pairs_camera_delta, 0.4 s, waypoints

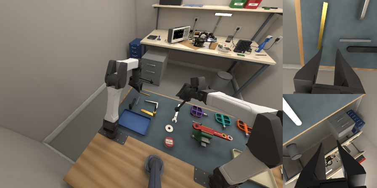R 272 20 709, -8 -11 99, -85 -51 -12, 31. L -11 -30 833, -5 72 69, -42 61 -67, 32. Camera 643, 0 -68 -73

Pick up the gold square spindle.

R: rotation rx=+0.0 ry=-0.1 rz=-0.1 | L: position x=+14 y=+14 z=+43 rotation rx=+2.7 ry=+2.1 rz=-2.4
